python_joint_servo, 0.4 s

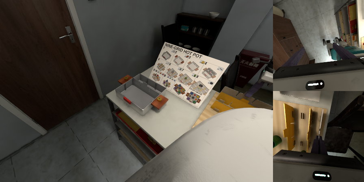R joints 64 93 -99 26 -58 76 -81, 131 -840 106, 0 -2 -100, 18 -98 1, 3. L joints -1 130 40 100 -40 111 -144, 301 321 497, 0 0 -100, 0 -100 0, 128. Torso joints 402. Base. Head -34 45. Camera 137 -47 574, 59 -40 -70, -57 -82 0
right.servo_j([1.122, 1.627, -1.724, 0.457, -1.015, 1.327, -1.422])
right.gripper.move(0.003)
left.servo_j([-0.021, 2.265, 0.698, 1.753, -0.699, 1.933, -2.520])
left.gripper.move(0.128)
torso.move(0.402)
base.move(0.000, 0.000, 0.000)
head.move(-0.602, 0.781)

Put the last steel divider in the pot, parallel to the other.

right.servo_j([1.148, 1.788, -1.307, 0.684, -1.403, 1.523, -1.275])
right.gripper.move(0.000)
left.servo_j([-0.019, 2.262, 0.697, 1.754, -0.701, 1.934, -2.521])
head.move(-0.600, 0.780)
